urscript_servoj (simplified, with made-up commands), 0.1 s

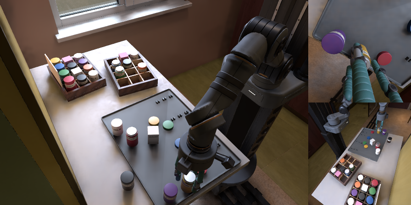R joints -54 40 42 88 -15 58 10, 558 232 65, 0 0 -100, -20 -98 0, 56. Torso joints 718. Camera 853 464 779, -38 -58 -72, -84 53 2
servoj([-0.9488, 0.6999, 0.7339, 1.5433, -0.2641, 1.0074, 0.1807])
rq_move(143)
set_torso([0.718])

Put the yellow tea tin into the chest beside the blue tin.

servoj([-0.9527, 0.7059, 0.7482, 1.5495, -0.2566, 0.9806, 0.1913])
